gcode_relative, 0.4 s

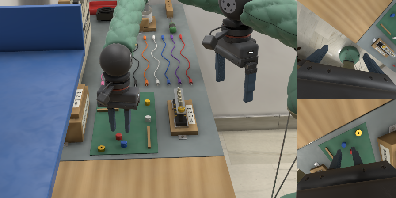R 826 -39 62, -1 0 -100, 82 -57 0, 31. L 631 226 265, 0 0 -100, 0 -100 0, 110. Camera 1232 1108 790, -35 -81 -47, -91 41 -2

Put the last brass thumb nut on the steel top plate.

T1 G91 G1 X48.4 Y0.0 Z-17.7 A0.1 B0.2 C25.4 S30.8
T2 G91 G1 X0.1 Y-0.4 Z0.1
